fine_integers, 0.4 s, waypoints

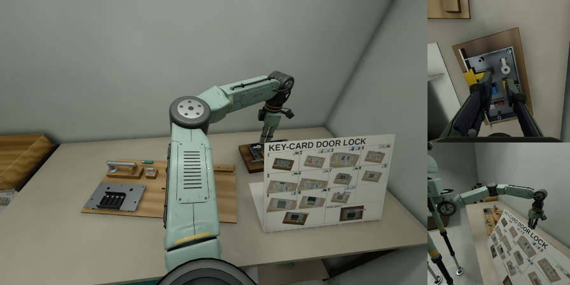R 773 -289 878, 1 1 -100, 99 -17 1, 23. Base. Camera 240 -9 1349, 74 -8 -66, -10 -99 0
77295,-28895,87753,-24026,-20240,-152,2260,0,0,0

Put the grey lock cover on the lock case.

74076,-17739,87217,-28744,-12621,-66,7135,-5,18,0
